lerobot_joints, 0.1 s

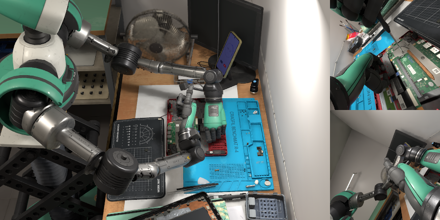R joints 77 38 -106 80 28 71 139, 426 1 217, -69 63 35, 71 69 15, 0, tips 54 100 77, 23 47 57, 5 45 53, -13 42 46, -29 40 44. L joints 54 4 -34 57 60 -81 -68, 555 -9 10, 0 1 -100, 6 100 1, 1, tips 18 -35 106, 18 -59 108, 6 -43 74, -10 -40 66, -22 -39 60. Torso joints 225. Base. Camera 439 -1183 1246, -2 73 -68, 100 -3 -6
{"right_j1.pos": 76.8, "right_j2.pos": 37.8, "right_j3.pos": -105.9, "right_j4.pos": 80.1, "right_j5.pos": 28.2, "right_j6.pos": 71.0, "right_j7.pos": 139.2, "right_grip.pos": 0, "right_thumb_x.pos": 53.7, "right_thumb_y.pos": 99.7, "right_thumb_z.pos": 77.5, "right_index_x.pos": 22.6, "right_index_y.pos": 46.7, "right_index_z.pos": 56.8, "right_middle_x.pos": 5.4, "right_middle_y.pos": 44.7, "right_middle_z.pos": 53.4, "right_ring_x.pos": -12.6, "right_ring_y.pos": 41.9, "right_ring_z.pos": 46.3, "right_little_x.pos": -29.0, "right_little_y.pos": 40.3, "right_little_z.pos": 43.5, "left_j1.pos": 53.5, "left_j2.pos": 3.8, "left_j3.pos": -34.2, "left_j4.pos": 57.2, "left_j5.pos": 59.6, "left_j6.pos": -81.4, "left_j7.pos": -68.4, "left_grip.pos": 1, "left_thumb_x.pos": 17.6, "left_thumb_y.pos": -35.2, "left_thumb_z.pos": 106.3, "left_index_x.pos": 18.2, "left_index_y.pos": -59.1, "left_index_z.pos": 108.2, "left_middle_x.pos": 6.3, "left_middle_y.pos": -43.3, "left_middle_z.pos": 74.3, "left_ring_x.pos": -10.0, "left_ring_y.pos": -40.0, "left_ring_z.pos": 65.9, "left_little_x.pos": -21.6, "left_little_y.pos": -38.6, "left_little_z.pos": 59.6, "t1.pos": 225.3, "forward.pos": 0.0, "left.pos": 0.0, "turn_left.pos": 0.0}

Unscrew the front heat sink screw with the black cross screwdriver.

{"right_j1.pos": 76.3, "right_j2.pos": 37.0, "right_j3.pos": -105.9, "right_j4.pos": 78.8, "right_j5.pos": 28.3, "right_j6.pos": 72.1, "right_j7.pos": 139.5, "right_grip.pos": 0, "right_thumb_x.pos": 54.6, "right_thumb_y.pos": 99.6, "right_thumb_z.pos": 77.3, "right_index_x.pos": 22.8, "right_index_y.pos": 48.3, "right_index_z.pos": 55.3, "right_middle_x.pos": 5.3, "right_middle_y.pos": 47.3, "right_middle_z.pos": 52.3, "right_ring_x.pos": -12.8, "right_ring_y.pos": 43.9, "right_ring_z.pos": 45.5, "right_little_x.pos": -28.8, "right_little_y.pos": 42.1, "right_little_z.pos": 42.5, "left_j1.pos": 53.6, "left_j2.pos": 3.5, "left_j3.pos": -34.4, "left_j4.pos": 56.0, "left_j5.pos": 59.4, "left_j6.pos": -81.0, "left_j7.pos": -68.8, "left_grip.pos": 4, "left_thumb_x.pos": 17.5, "left_thumb_y.pos": -35.3, "left_thumb_z.pos": 106.3, "left_index_x.pos": 16.3, "left_index_y.pos": -64.1, "left_index_z.pos": 112.1, "left_middle_x.pos": 6.2, "left_middle_y.pos": -43.3, "left_middle_z.pos": 74.4, "left_ring_x.pos": -10.0, "left_ring_y.pos": -40.2, "left_ring_z.pos": 65.8, "left_little_x.pos": -21.4, "left_little_y.pos": -38.6, "left_little_z.pos": 59.6, "t1.pos": 224.9, "forward.pos": -0.2, "left.pos": 0.0, "turn_left.pos": 0.0}
